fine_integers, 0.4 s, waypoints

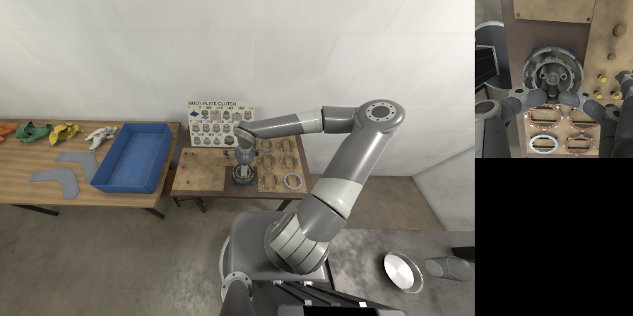R 441 135 124, 0 1 -100, 100 0 0, 16, tips 0 -22 158, 30 103 173, 0 17 160, -30 100 174. Camera 10 158 874, 55 1 -84, 3 -100 0
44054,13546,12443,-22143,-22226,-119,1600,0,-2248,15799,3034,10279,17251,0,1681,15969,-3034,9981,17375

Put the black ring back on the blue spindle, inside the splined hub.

44052,13599,11786,-22156,-22216,-38,103,0,-2038,15628,3034,10060,17411,0,1230,15776,-3034,9960,17390
